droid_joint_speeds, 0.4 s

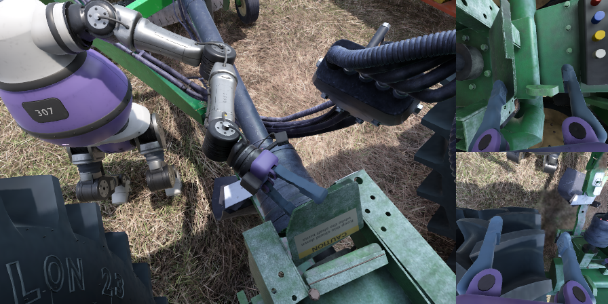R joints 133 1 -93 77 -47 98 -102, 371 63 1168, 0 0 -100, 0 100 0, 100. L joints 41 64 -32 84 0 -53 -15, 634 663 990, 74 65 -19, 9 18 98, 100. Torso joints 158. Camera 804 532 1444, -58 1 -82, 14 99 -9

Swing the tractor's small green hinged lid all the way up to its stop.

[0.00, 0.00, 0.00, -0.01, 0.00, 0.00, -0.01, 0.00, 0.11, -0.08, -0.02, -0.12, 0.01, 0.04, -0.09, 0.00, 0.000]
